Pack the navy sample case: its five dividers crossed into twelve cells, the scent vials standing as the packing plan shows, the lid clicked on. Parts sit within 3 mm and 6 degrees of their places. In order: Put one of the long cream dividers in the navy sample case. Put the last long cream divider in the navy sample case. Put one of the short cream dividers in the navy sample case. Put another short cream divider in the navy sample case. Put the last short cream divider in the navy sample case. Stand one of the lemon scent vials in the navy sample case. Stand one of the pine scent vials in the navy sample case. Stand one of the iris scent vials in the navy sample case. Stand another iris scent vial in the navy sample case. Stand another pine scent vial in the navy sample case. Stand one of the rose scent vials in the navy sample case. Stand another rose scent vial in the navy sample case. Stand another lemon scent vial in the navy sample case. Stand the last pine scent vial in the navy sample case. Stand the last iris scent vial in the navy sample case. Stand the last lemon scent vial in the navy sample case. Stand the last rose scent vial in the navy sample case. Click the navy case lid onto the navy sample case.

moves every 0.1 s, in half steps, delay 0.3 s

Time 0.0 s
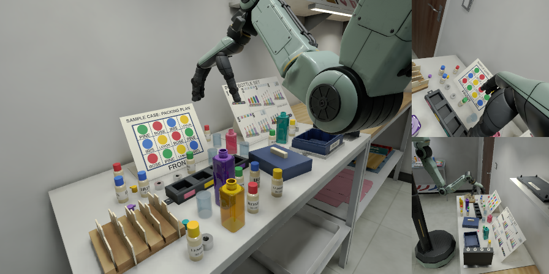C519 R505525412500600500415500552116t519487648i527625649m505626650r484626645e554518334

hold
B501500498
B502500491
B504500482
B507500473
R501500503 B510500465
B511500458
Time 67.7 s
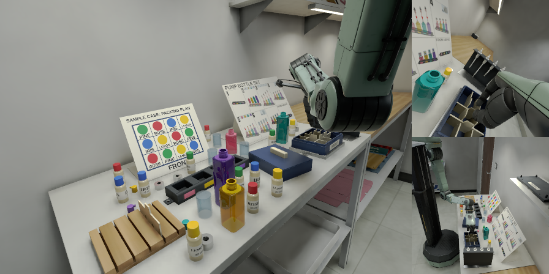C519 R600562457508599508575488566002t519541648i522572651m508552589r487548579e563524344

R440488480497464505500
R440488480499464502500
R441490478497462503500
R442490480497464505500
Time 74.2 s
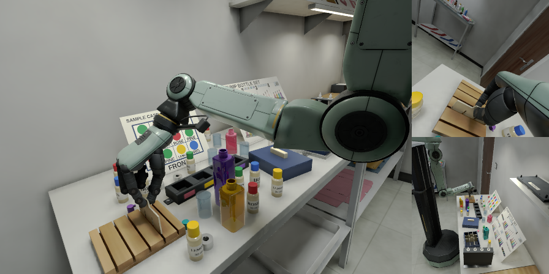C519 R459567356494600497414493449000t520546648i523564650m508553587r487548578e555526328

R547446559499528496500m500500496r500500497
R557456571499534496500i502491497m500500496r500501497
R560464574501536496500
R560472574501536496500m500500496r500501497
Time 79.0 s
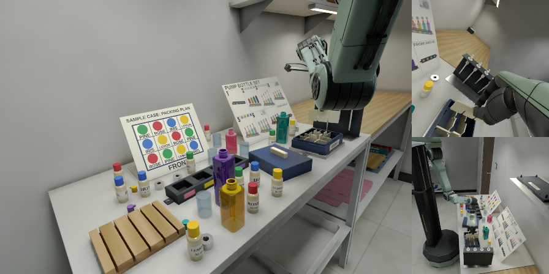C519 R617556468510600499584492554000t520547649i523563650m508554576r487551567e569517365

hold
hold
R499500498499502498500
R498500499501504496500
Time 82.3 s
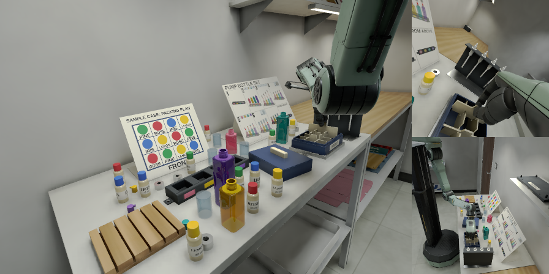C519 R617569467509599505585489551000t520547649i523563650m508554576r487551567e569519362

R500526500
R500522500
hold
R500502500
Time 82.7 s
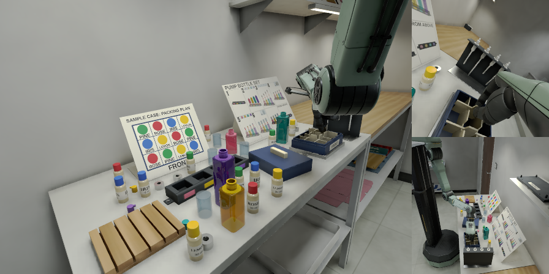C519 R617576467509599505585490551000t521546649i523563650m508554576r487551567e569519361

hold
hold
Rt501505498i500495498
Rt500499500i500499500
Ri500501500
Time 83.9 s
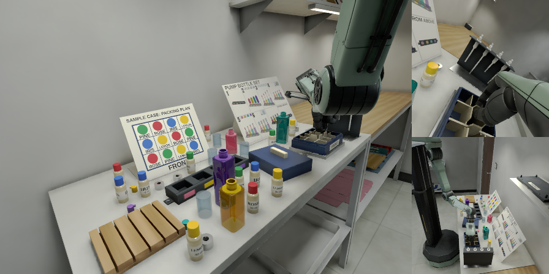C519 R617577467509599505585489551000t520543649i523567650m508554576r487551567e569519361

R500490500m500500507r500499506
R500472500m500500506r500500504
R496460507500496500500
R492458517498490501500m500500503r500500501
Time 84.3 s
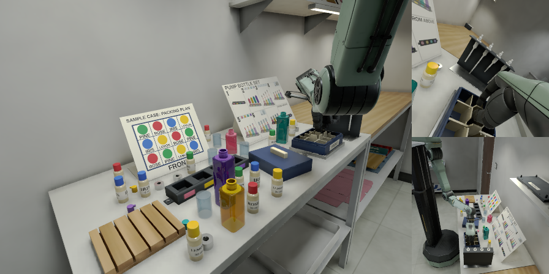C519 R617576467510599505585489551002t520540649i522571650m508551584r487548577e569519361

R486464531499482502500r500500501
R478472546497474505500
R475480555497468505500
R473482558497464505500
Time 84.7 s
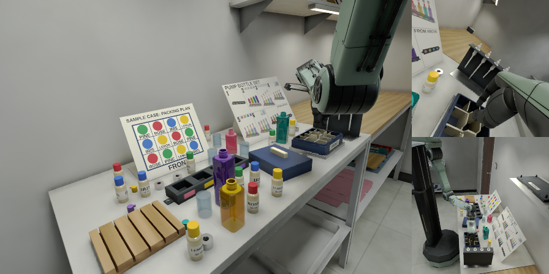C519 R616568471509600505581490558002t520541649i522571650m508552589r487548579e569518363

R471484559497464505500
R471484559497466505500
R471484559497466503500
R471486559497464503500
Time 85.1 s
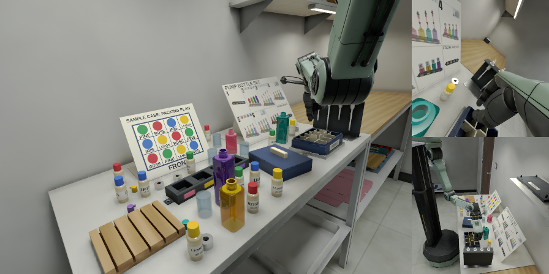C519 R609564485504600503561495579002t520541649i522571650m508552590r487548580e571514372

R474492554497468505500
R481498541497474505500
R487510527499482502500
R493524512
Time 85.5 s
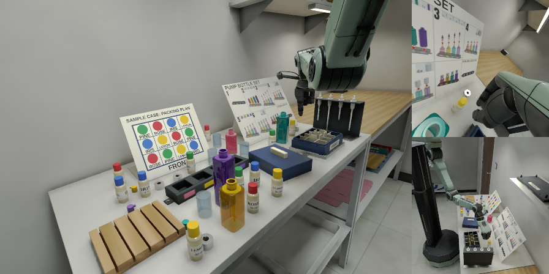C519 R603561496501600501542499591002t520541649i522571650m508552590r487548580e574507382

R497524503
R500512500
hold
hold
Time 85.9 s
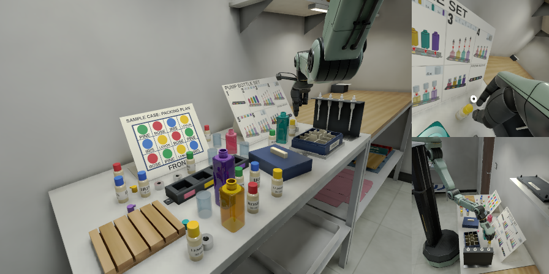C519 R601565499500600500535500594002t520541649i522571650m508552590r487548580e575504386

hold
Rt500497500i499503500
Rt500493500i499507500
Rt500490500i499510500
Rt500491500i499509500
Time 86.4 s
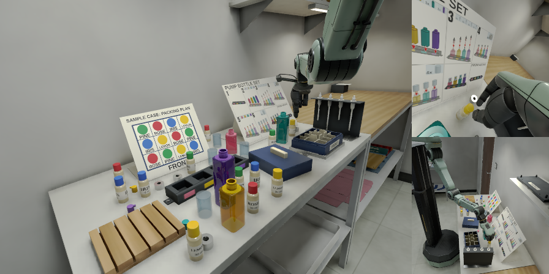C519 R601565500500600500535500594005t520539649i521573650m508552590r487548580e575504386

hold
hold
hold
hold
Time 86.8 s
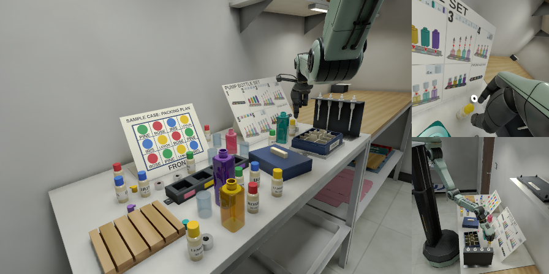C519 R601565500500600500535500594019t519530649i520583650m508552590r487548580e575504386

R497506503
R492516507500498500500
R488522510
R490526509
R493526506
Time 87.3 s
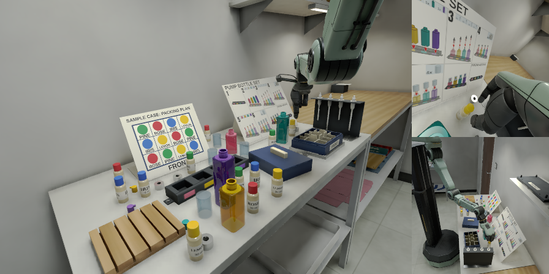C519 R601566500500600500535500594020t519529649i520583650m508552590r487548580e575504387

R499524502
R500518500
hold
hold
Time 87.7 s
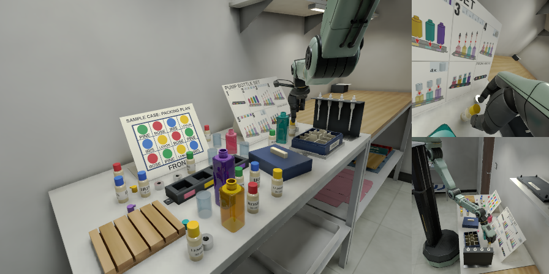C519 R599573502500600500534500594020t519529649i520583650m508552590r487548580e574502389

hold
hold
Rt500504500i500496500
Rt500506500i500494500
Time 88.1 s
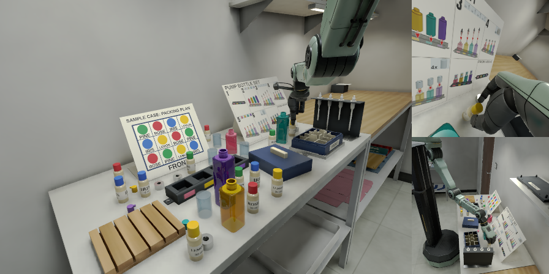C519 R599574502500600500534500594020t519529649i520583650m508552590r487548580e574502389

Ri501494500
Rt500505500i501494500
Rt500504500i501494500
Rt500504500i501494500
Rt500503499i500496499m499500499
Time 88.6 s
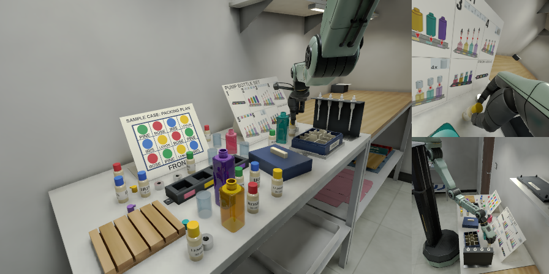C519 R599574502500600500534500594011t520535649i521577650m508552590r487548580e574502389

Rt501508498i501492497m500500497r500501497
Rt501513496i502488495m500499496r500500496
Ri502488496m500500496
R500490500t501514496i502487496m500500496r500500497
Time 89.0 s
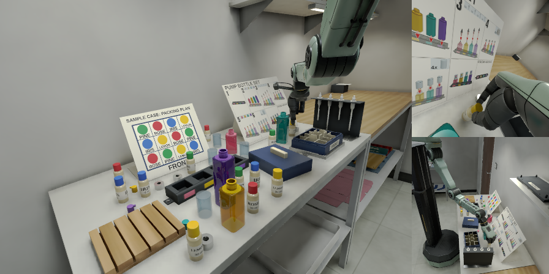C519 R599574502500600500534500594009t520536649i521574651m508552589r487548579e574502389

R500472500m500500496r500500497
R506458492m500500496r500500497
R515452479m500500496r500501497
R524448462m500500496r500501497
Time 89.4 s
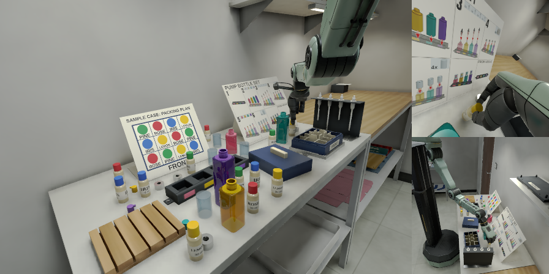C519 R599571502500600500534500594007t519537648i521574650m508552583r487549574e574503388

R534442446
R543440435m500501497r500501497
R547444428
R545456433
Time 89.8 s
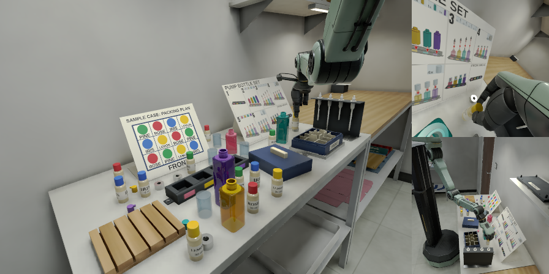C519 R603561495500600501534499594007t519537648i521574650m508552579r487549571e575508380

R535476448t502513497m500501499r500502499
R524500468
R511526486
R501532498
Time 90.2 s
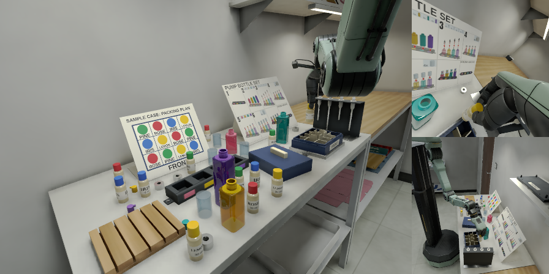C519 R613550480500600501534499594008t519537648i521574650m508553576r487551568e578513371

R500516500
R500502500
hold
hold
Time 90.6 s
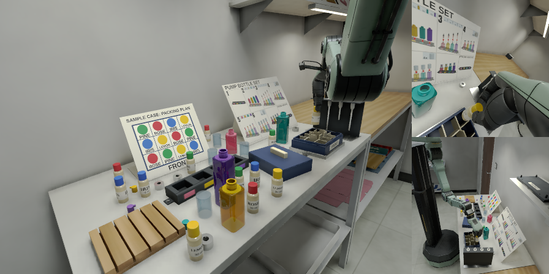C519 R615555478500600500534500594008t519537649i521574650m508554576r486552568e578514369

R499506502497498497500
R497516503494498495500
R499534502
R498550501
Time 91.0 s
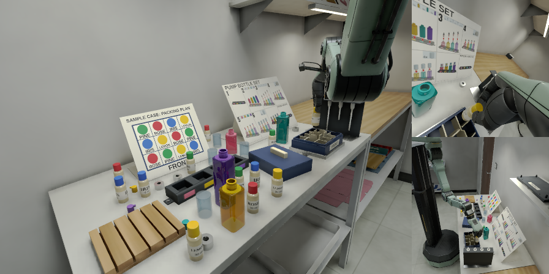C519 R615555478501600499534500594008t519537649i521574650m508554576r486552568e578514370

R499558498
R499558498
R500548500
R500534500
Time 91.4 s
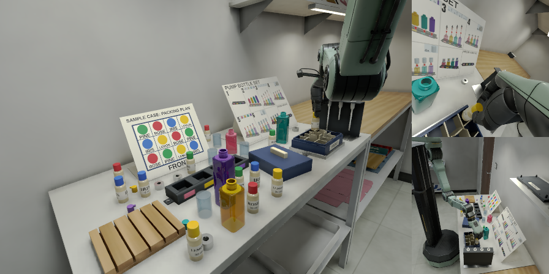C519 R615565478502600497533502594008t519537649i521574650m508554576r486552568e577514370

R500516500
hold
hold
hold
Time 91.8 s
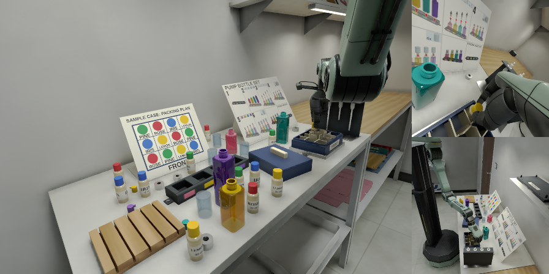C519 R615573478502600498533502594008t519537649i521574650m508554576r486552568e577514369

Rt502510497i501490497
Rt500503499i500497499
Rt500499500i500501500
hold
Rt500499500i500501500
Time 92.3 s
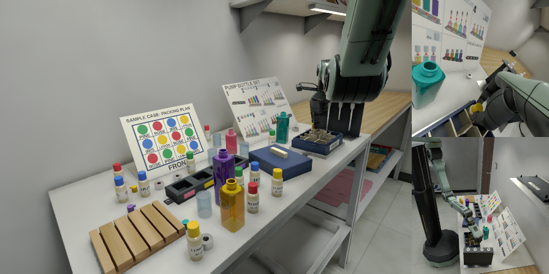C519 R615573478502600498533501594009t519537649i521574650m508554576r486552568e577514369

hold
Rt501497500i500503500
Rt501496500i500504500
Rt500497500i500503500m500500501r500499501
Rm500499506r500498505
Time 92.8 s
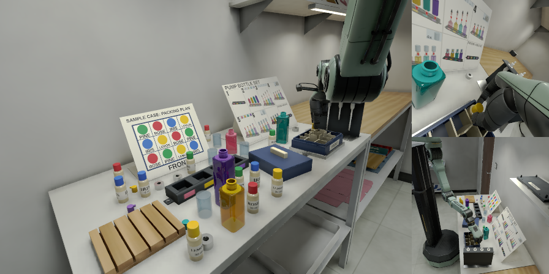C519 R615573478502600498533501594012t519534649i521577650m508554576r486552568e577514369

R500496500i499500500m500500507r500497508
R500478500m500500507r500497508
R498460499m500501504r500499506
R482456489t500501500m500500503r500500504
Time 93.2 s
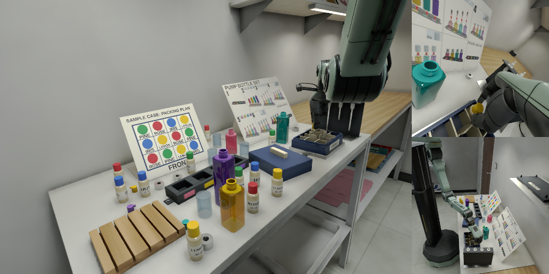C519 R615573478502600498533501594016t519532649i521580650m508553581r487550573e577514369

R462460478m500500503
R437466464
R418470456m499500502
R409478452m499500502
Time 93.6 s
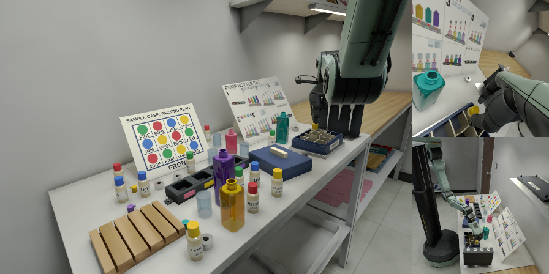C519 R610564476502600498533501594016t520532649i520580650m508553586r487549579e575516366

R406484451501498502500
R404490451m500499502
R403492454
R402494458
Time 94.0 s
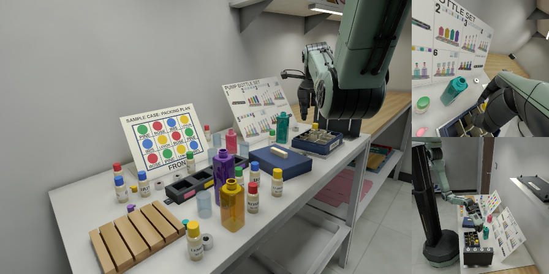C519 R589558464502600499533500594016t520532649i520580650m508553588r487549579e567521354

R400498459498498501500
R401500461
R399500461499498502500
R399500461
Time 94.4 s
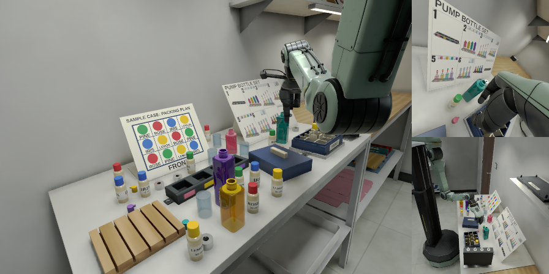C519 R567557455503600499532500595015t520532649i520580650m508552590r487549579e561524344

R399500463499498502500
R399500463
R399502463499498502500
R399502463
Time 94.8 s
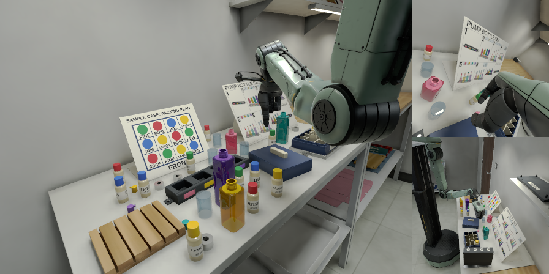C519 R548556447502600499532500595015t520532649i520580650m508552590r487549579e558525337

R399500463501498502500
R399500463
R399502463499498502500
R399502463
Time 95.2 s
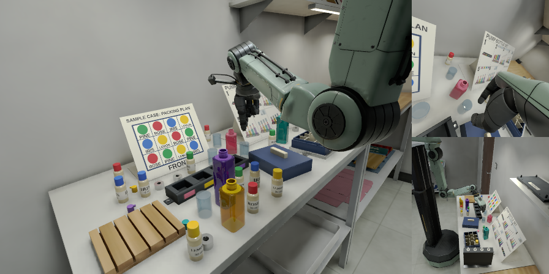C519 R526557439502600500531499595015t520532649i520580650m508552590r487549579e555525335

R399502463499498502500
R399504463499496502500
R402508464
R414516469
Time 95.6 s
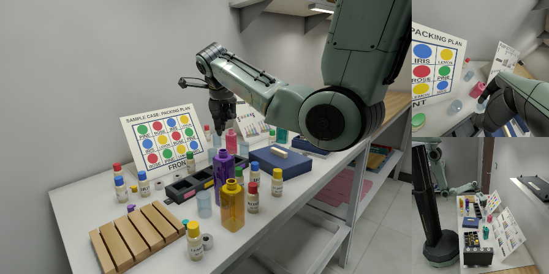C519 R503557431501600500530499595015t520532649i520580650m508552590r487549579e550525336

R430524475
R458534485
R484536494
R499522498
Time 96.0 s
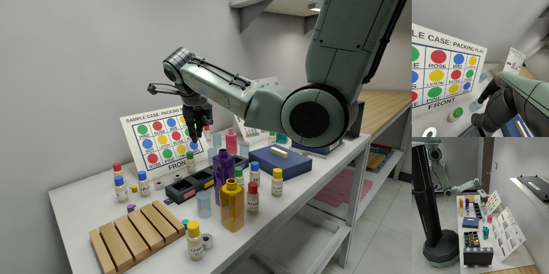C519 R483561423501600500529500596015t520532649i520580650m508552590r487549579e543523339

R502506499
hold
hold
R495510506t500497500i500503500
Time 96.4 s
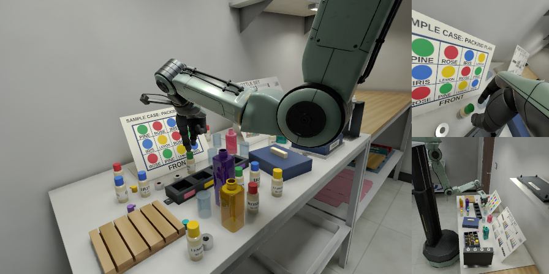C519 R482565423500600500529500596015t520532649i520580650m508552590r487549579e543523339

R491520511502498499500
R491526511
R493528506
R497526503
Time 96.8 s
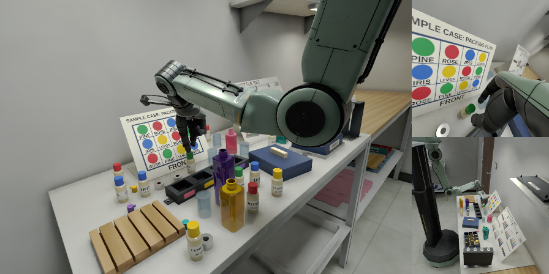C519 R481568424501600500528500596019t519530649i520582650m508552590r487549579e542523339

R498522501
R500512500
hold
hold
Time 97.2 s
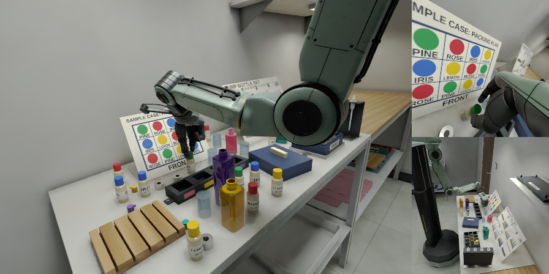C519 R480573425501600500528500596019t519529649i520583650m508552590r487549579e542523340

Rt500504500i500496500
Rt500506500i500495500
Ri500495500
Rt500505500i500494500
Rt500504500i500495500
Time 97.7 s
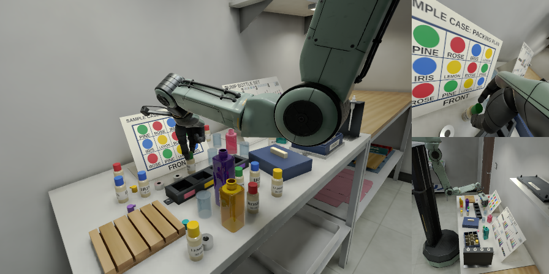C519 R480574425500600500528499596013t520534649i521579650m508552590r487549579e542523340

Rt500504500i501494500
Rt500503499i500496499
R500502500t500508497i501492497m500500497r500500498
Rt501513496i502488496m500499496r500500496
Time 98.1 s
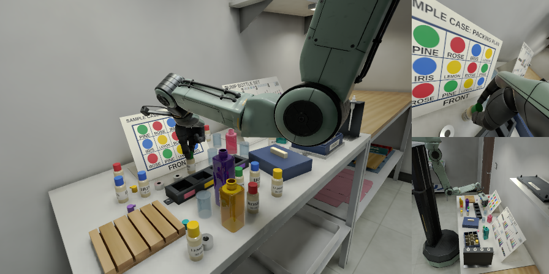C519 R480573425500600500528499596009t520536649i521575651m508552590r487549579e542523340

Rm500500496
R500488500m500500496r500500497
R500470500m500500496r500500497
R512456499m500500496r500500497
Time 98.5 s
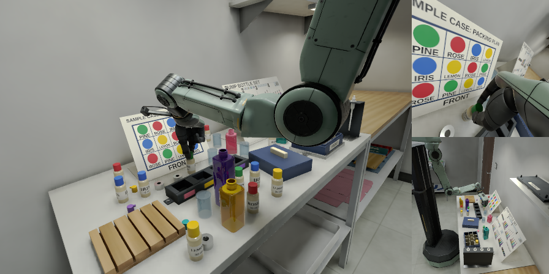C519 R480574425500600500528499596007t519537648i521574650m508552586r487549576e542523340

R534450496m500500496r500501497
R563452496t502513497m500500496r500501497
R584456496498500501500
R597462503m500501497r500501497
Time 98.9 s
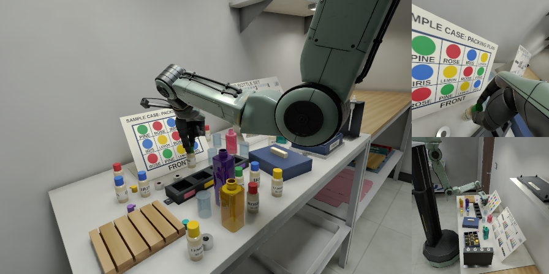C519 R484565424500600501528499596008t519537648i521574650m508552581r487549572e544524339

R602470513
R603476524
R601482531i501488496m500501499r500501499
R600486535
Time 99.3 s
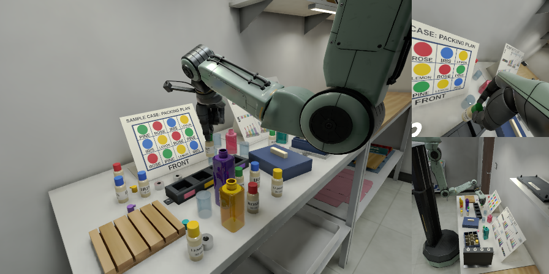C519 R504557425499600500527500596008t520537649i521574650m508553577r487550569e553525333

R601486539
R601488539
R599488539
R599488539
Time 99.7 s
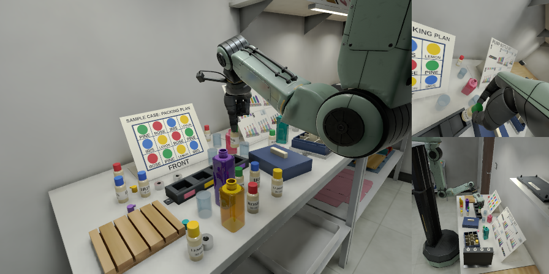C519 R527553433499600499527501596008t520537649i521574650m508554576r487551568e558526330

R600486541
R600488541501500498500
R600488541
R599488539
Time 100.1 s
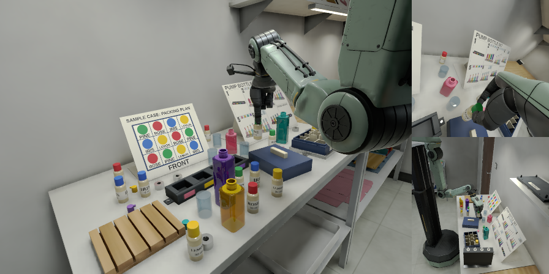C519 R549550442499600499527501596008t520537649i521574650m508554576r487551568e559525333

R599488539
R599492539
R599496539
R586502535
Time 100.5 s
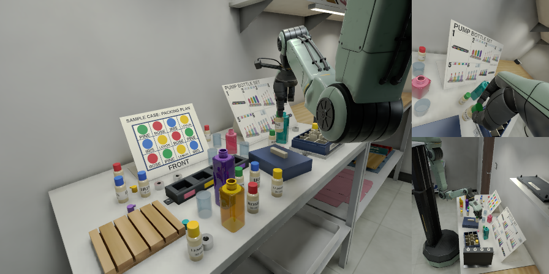C519 R571548451499600500527501596008t520537649i521574650m508554576r487551568e561524342

R564512525
R538524514
R514536504
R500532500
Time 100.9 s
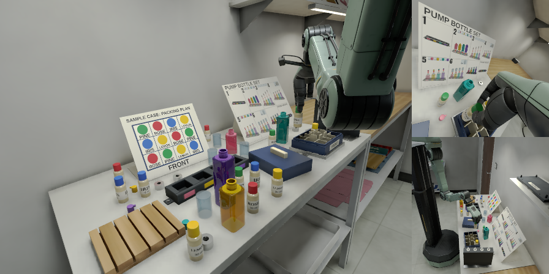C519 R591550458499600499527501596008t520537649i521574650m508554576r487551568e567522350

R498516499
R498504501
R498500501502500499500
hold
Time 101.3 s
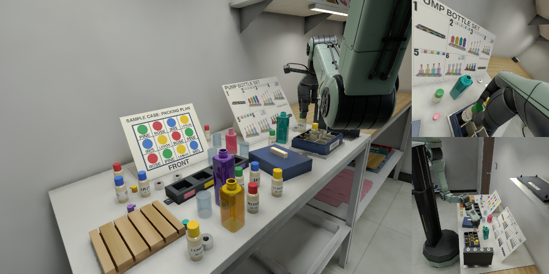C519 R592555459500600500527500596008t520537649i521574650m508554576r487551568e567523349

hold
R498510499499500498500
R498524499499500496500
R500540500
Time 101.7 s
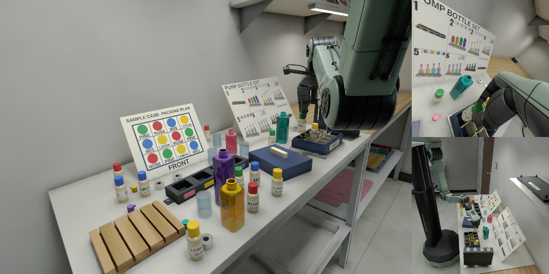C519 R592555459500600501527499596008t520537649i521574650m508554576r487551568e566523349

R500550500
R500554500
R499554498
R499544498
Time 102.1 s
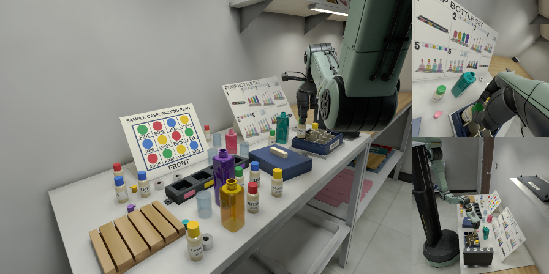C519 R592563459502600500527500596008t520537649i521574650m508554576r487551568e566523347

R499530498
R500514500
hold
hold
